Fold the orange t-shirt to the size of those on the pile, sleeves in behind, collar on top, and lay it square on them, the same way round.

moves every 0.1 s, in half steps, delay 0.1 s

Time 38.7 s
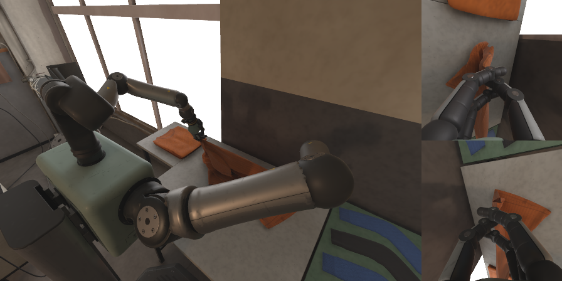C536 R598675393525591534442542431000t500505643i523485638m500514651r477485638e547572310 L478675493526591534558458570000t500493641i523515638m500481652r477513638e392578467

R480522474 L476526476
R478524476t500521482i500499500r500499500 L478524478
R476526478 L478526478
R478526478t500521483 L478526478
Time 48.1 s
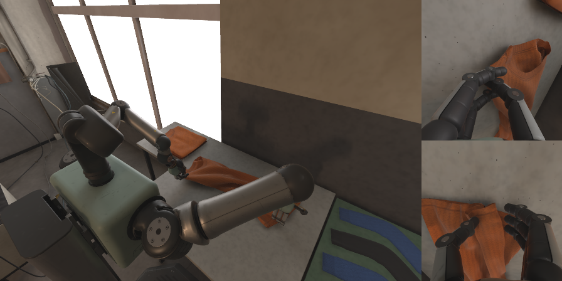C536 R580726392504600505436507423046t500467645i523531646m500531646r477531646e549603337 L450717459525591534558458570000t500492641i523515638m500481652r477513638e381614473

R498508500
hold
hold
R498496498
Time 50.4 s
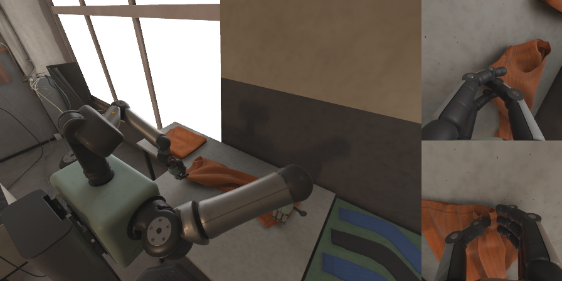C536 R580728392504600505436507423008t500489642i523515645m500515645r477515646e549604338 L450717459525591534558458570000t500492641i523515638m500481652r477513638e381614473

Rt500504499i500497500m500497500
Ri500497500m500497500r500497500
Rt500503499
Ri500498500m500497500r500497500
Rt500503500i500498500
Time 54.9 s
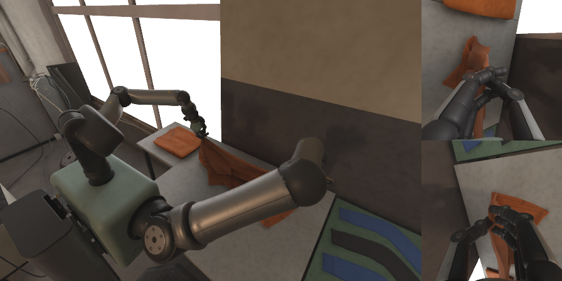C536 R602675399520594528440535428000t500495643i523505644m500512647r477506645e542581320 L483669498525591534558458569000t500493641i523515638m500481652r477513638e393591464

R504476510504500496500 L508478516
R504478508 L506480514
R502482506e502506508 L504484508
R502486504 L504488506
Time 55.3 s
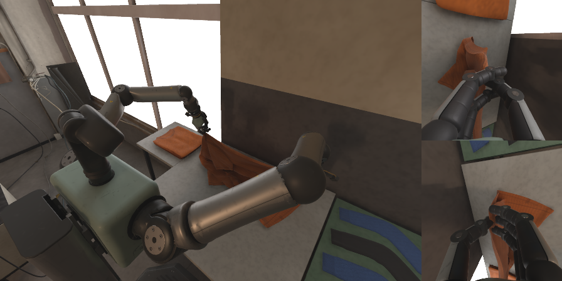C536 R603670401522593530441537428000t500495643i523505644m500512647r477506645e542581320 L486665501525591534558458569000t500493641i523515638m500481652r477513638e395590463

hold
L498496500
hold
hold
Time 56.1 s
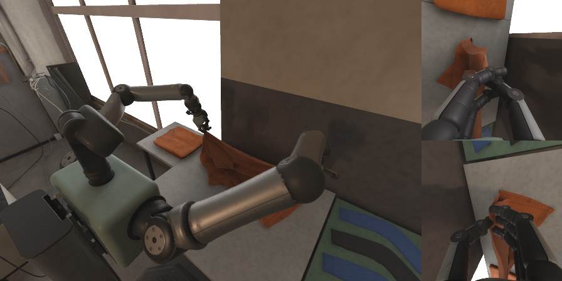C536 R604670402522593530441537428000t500495643i523505644m500512647r477506645e542581321 L486663502525590534558457569000t500493641i523515638m500481652r477513638e396590463

hold
hold
hold
hold
hold
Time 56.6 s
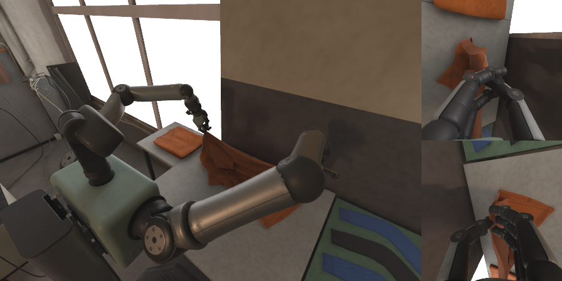C536 R604669402522593530441537428000t500495643i523505644m500512647r477506645e542581321 L486664502525590534558457569000t500493641i523515638m500481652r477513638e396590463

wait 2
R494500496 L494500496
R490502492502500498500 L490504492
R488504488 L488506490
R486504486 L486508486
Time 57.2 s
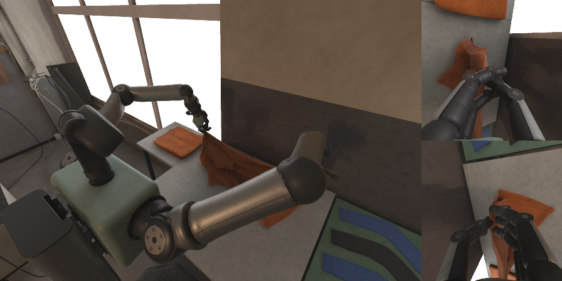C536 R603670401522593530441538429000t500495643i523505644m500512647r477506645e542581318 L486664501525591534558458569000t500493641i523515638m500481652r477513638e395590463

R484508484 L484510484
R482512482 L480514480
R480514480 L478516478
R478516476 L476518476
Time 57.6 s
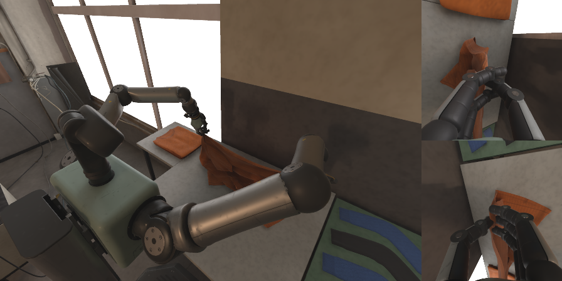C536 R600673398522593531441538429000t500495643i523505644m500512647r477506645e542582313 L482667497525590534558457569000t500493641i523515638m500481652r477513638e391591465

R476516474 L476520472
R476520472502500498500 L474524472
R476522474 L474526472
R476522474 L476526474
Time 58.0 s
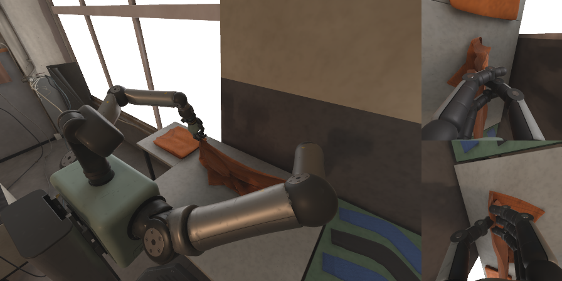C536 R595678392523592531441539429000t500495643i523505644m500512647r477506645e543584306 L478672491525590534558457569000t500492641i523515638m500481652r477513638e387593467

R476522476 L476526474
R476524476 L476528476e490508504
R478526476502500500500 L476530476e490508504
R478526476 L476530476e492512506
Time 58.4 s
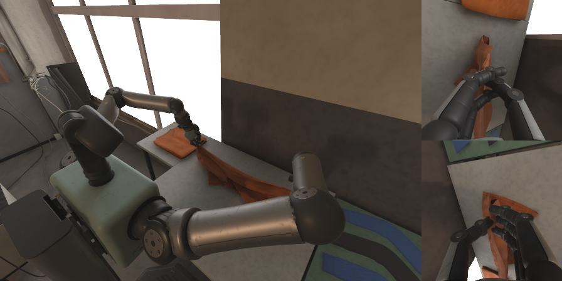C536 R591683387523592532441539429000t500495643i523505644m500512647r477506645e543587300 L473679486525590534558457569000t500493641i523515638m500481652r477513638e384595468

R478528476502500498500 L476532474e492514508
R480528478 L478530476
R480528478 L478532478
R478530478 L476534478
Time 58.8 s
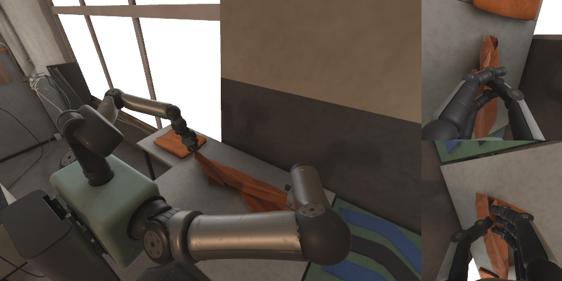C536 R587690382524591533442541430000t500495643i523505644m500512647r477506645e544591294 L469686480525590534558457569000t500493641i523515638m500481652r477513638e382598469

R478528478 L478532476
R478528478502500498500 L478532476
R480528478 L478532476
R480530476 L478532476
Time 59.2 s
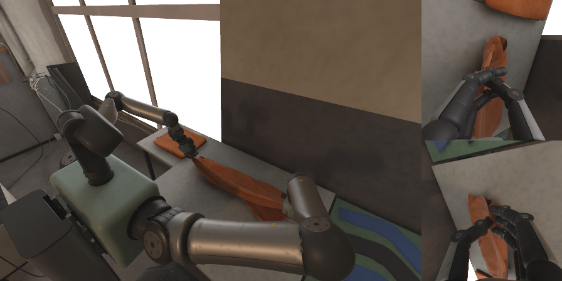C536 R583697377524591533442541430000t500495643i523505644m500512647r477506645e544596289 L465693475525590534558457569000t500492641i523515638m500481652r477513638e381602470

R478530478 L478532478
R478528478502500498500 L476534478
R480526478 L478530478
R478528476 L478530474
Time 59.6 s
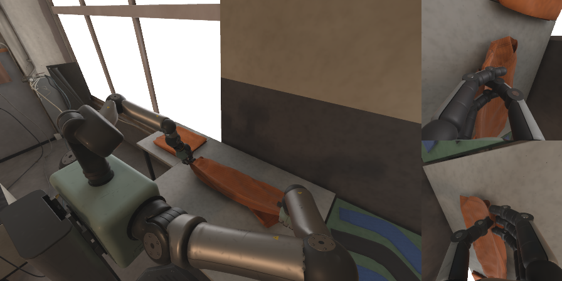C536 R579704372525591534442542430000t500495643i523505644m500512647r477506645e544601283 L460701470525591534558458569000t500493641i523515638m500481652r477513638e380605471

R478526478 L478530476e502512502
R480526478 L478532478e502512502
R478528476 L478532476
R480526476 L476530474
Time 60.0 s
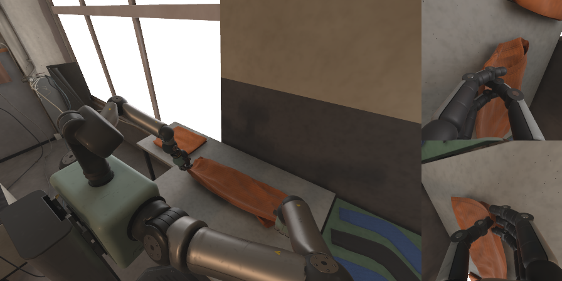C536 R575710368525591534442542430000t500495643i523505644m500512647r477506645e543607279 L456708465525590534558457569000t500493641i523515638m500481652r477513638e381609472

R480526478 L478528478
R480524478 L480528480
R482520480 L482524482
R484516484 L484520484
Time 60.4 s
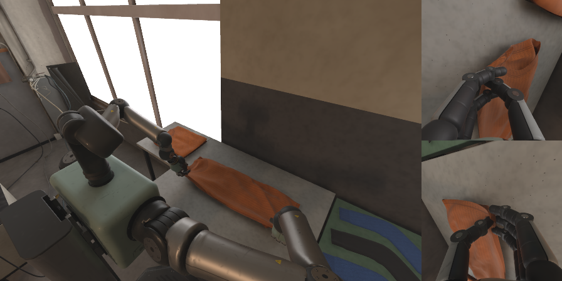C536 R571716363525591534442542430000t500495643i523505644m500512647r477506645e542609276 L452714460525590534558457569000t500493641i523515638m500481652r477513638e382613473

R486514486 L486518486
R490512488 L488514488
R490508490 L490510490
R492504492 L492508492
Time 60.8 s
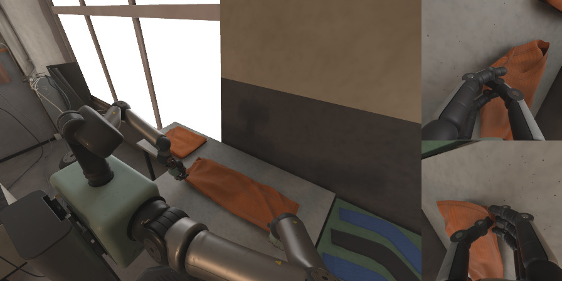C536 R569719360525591534442542430000t500495643i523505644m500512647r477506645e542609275 L450718457525590534558457569000t500493641i523515638m500481652r477513638e382615473

R494502494
hold
hold
hold
hold
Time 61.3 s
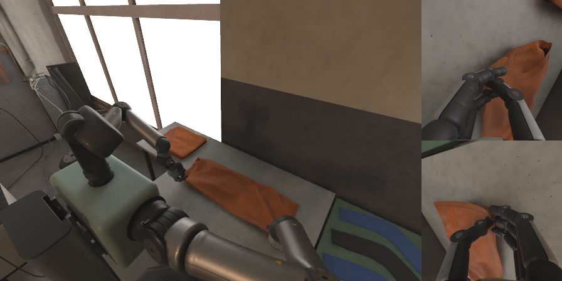C536 R568720360525591534442542430000t500495643i523505644m500512647r477506645e542608275 L449719457525590534558458569000t500492641i523515638m500481652r477513638e382615473

R498498498
hold
R498498498
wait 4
R496500498 L496502496
R494504496 L492506494
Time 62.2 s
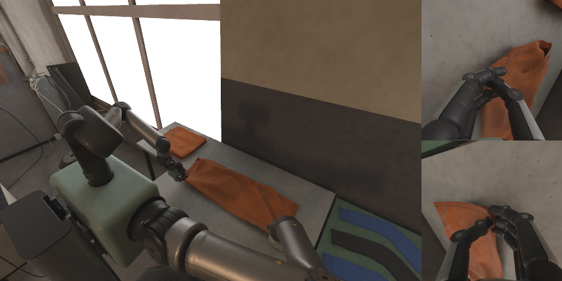C536 R568720360525591534442542430000t500495643i523505644m500512647r477506645e542608275 L449719457525590534558457569000t500493641i523515638m500481652r477513638e383616473

R492508492 L490508490
R492508492 L488510490
R492508492 L488512488
R492510492 L488512488
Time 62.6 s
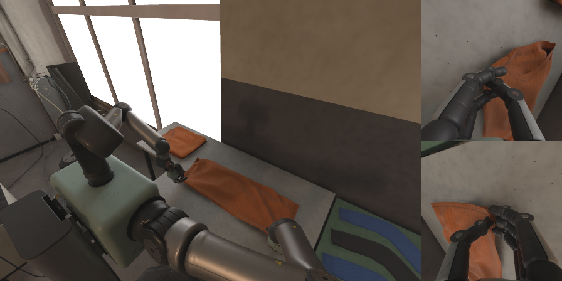C536 R567722358525591534442542430000t500495643i523505644m500512647r477506645e542609275 L448721455525591534558458569000t500493641i523515638m500481652r477513638e383617473

R492510492 L488512488
R492508492 L488510490
R492508494 L490508492
R494504496 L492506494
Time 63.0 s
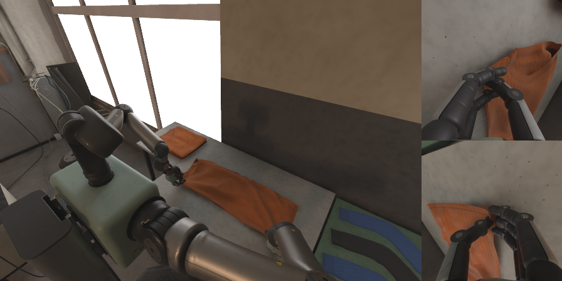C536 R566725357525591534442542430000t500495643i523505644m500512647r477506645e542610275 L446724452525590534558457569000t500493641i523515638m500481652r477513638e383619473

R496502496 L496504494
hold
hold
hold
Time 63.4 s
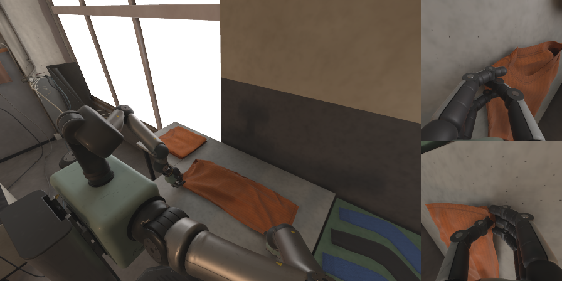C536 R566726356525591534442542430000t500495643i523505644m500512647r477506645e542610275 L445724452525590534558458569000t500492641i523515638m500481652r477513638e384620473

hold
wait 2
Rt500504498i500501501m500493498r500499500 L496498500t500483485i500497501m500533485r500498501
R498496500t500498500i500505502m500497499r500503501 Lt500495494i500486505m500522490r500488505
Rt500491501i500509502m500501499r500508501 Lt500515502i500481506m500508494r500476508
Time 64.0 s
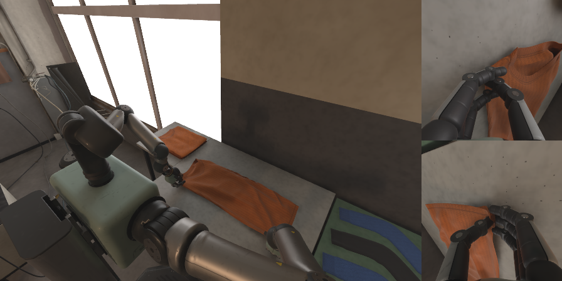C536 R566726356525591534442542430000t500495643i523505644m500512647r477506645e542610275 L445724452525590534558458569000t500493641i523514638m500481651r477512639e384620473

Rt500489502i500509502m500503499r500509501 L498498500t500523504i500477506m500503495r500476507
Rt500489502m500504500 Lt500525505i500480505m500502496r500482504
Rt500494501 Lt500516503
Rm500501500 Lt500506499
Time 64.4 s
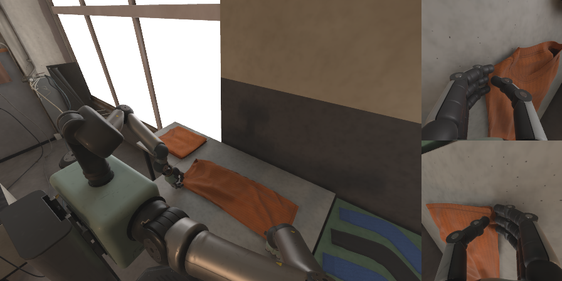C536 R566726357525591534442542430013t500484645i523514647m500515646r477514646e542610275 L445724452525590534558458569011t500515647i523490646m500486646r477488646e384620473

Lt500499498
hold
hold
Rt500498500i500504500m500503500r500503500 Lt500502500i500496500m500496501r500497500
hold
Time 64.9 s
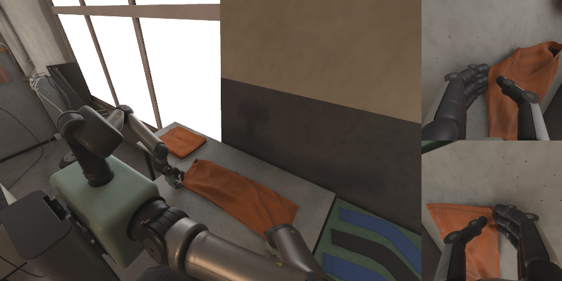C536 R566726357525591534442542430015t500482645i523515647m500515646r477516646e542610275 L445724452525590534558458569014t500517645i523485647m500485646r477485646e384620473

Rt500498500i500503500 Li500497500r500497500
Lm500499500
Rt500496500i500503500m500503500r500503500 Lt500503500i500498500m500497500r500497500
Rm500503500r500503500 Lt500504500i500497500r500497500
Lm500497500
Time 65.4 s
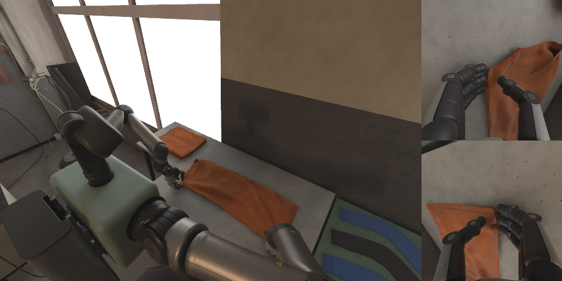C536 R566726357525591534442542430023t500479645i523520647m500519646r477520646e542610275 L445724452525590534558458569022t500521645i523481647m500481647r477481647e384620473

Lt500502500
Rt500497500i500503500m500503500r500503500 Lt500502500i500498500m500498500r500497500
Lt500502500i500498500m500498500
Rt500498500r500502500 Li500498500
hold
R496494496t500499500m500501500 L496496498t500501500i500499500m500499500r500499500
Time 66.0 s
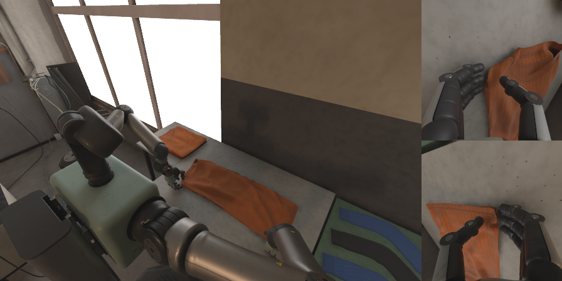C536 R566726357525591534442542430030t500476645i523523647m500523646r477523647e542610275 L445724452525590534558458569029t500524645i523477647m500478647r477477647e384620473

R494488492 L492490494t500501500e500486498
R490482488t500499500i500501500m500501500r500502500 L488484492t500502500i500498500m500498500r500499500
R488476484t500499500m500501500 L486478488r500499500
R488470484t500498500i500503500m500502500r500503500 L484472486t500503500i500498500m500497500r500498500
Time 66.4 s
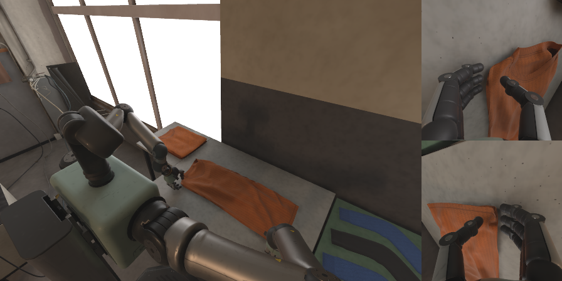C536 R565723355525591534442542430031t500475645i523524647m500524646r477524647e540603275 L444722450525590534558458569031t500525645i523476647m500476647r477476647e384617473

R490462486t500498500m500502500 L486464488i500498500r500498500
R492456490498500502500t500497500i500503500m500503500r500502500 L490458494498500500500t500503500i500498500m500498500r500497500
R496450496496500504500t500497500i500503500m500503500r500502500 L496454500494500504500t500503500i500497500m500498500r500497500
R500450502492500506500t500497500m500503500r500502500 L502454506492500506500m500498500
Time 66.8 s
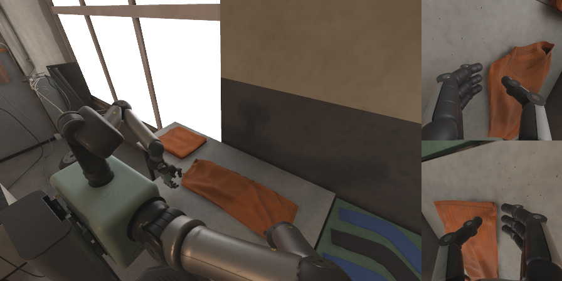C536 R564715352525591533442541430036t500472645i523526647m500526647r477526647e537593276 L442714448525591533558458570036t500528645i523474647m500474647r477474647e381611472

R506446508492500506500t500496500i500503500m500503500r500503500 L508450510492500506500t500503500i500496500m500496500r500497500
R508446512492500506500t500497500 L510450514492500506500i500498500m500498500
R508446514490500506500t500496500i500504500m500504500r500504500e496464526 L512450518492500506500t500504500i500496500m500496500r500496500e484464492
R508448514490500506500i500502500m500502500e498464530 L514450520492500506500t500502500i500498500m500498500r500498500
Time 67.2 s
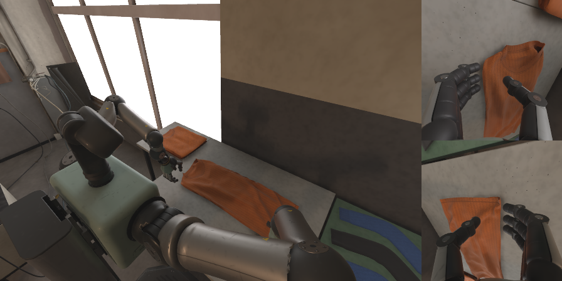C536 R565704355520594528440535428043t500469645i523529647m500529647r477529647e534585280 L444704451521594527560466572042t500531645i523471647m500471647r477471647e377603471

R510446518492500506500t500496500i500504500m500504500r500505500 L516450520492500506500t500505500i500496500m500495500r500496500
R512450518492500506500i500502500m500502500r500502500 L514454520492500506500t500502500i500498500m500498500r500498500
R512452518492500506500t500495500i500505500m500505500r500504500 L514454520492500506500t500505500i500495500m500495500r500495500e496472490
R510456520492500506500t500497500i500502500m500503500r500502500 L516458520494500506500t500502500i500498500m500498500r500498500e502470490
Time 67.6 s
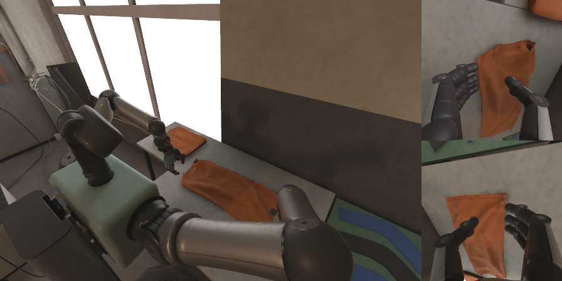C536 R568693359516596522438527426049t500466645i523533647m500533647r477533647e533578286 L447693455516596521561473574049t500534645i523467647m500467647r477468647e374596469

R510456522492500504500t500496500i500504500m500504500r500504500 L518458520494500506500t500505500i500496500m500496500r500495500e508466486
R510458526492500504500t500498500m500502500 L518460522492500504500t500502500i500498500m500498500r500498500e506468486
R510460530494500506500t500496500i500504500m500504500r500504500 L520460524492500504500t500505500i500496500m500496500r500496500
R510460536494500506500t500497500m500503500 L520460526494500506500t500502500i500498500m500498500r500498500
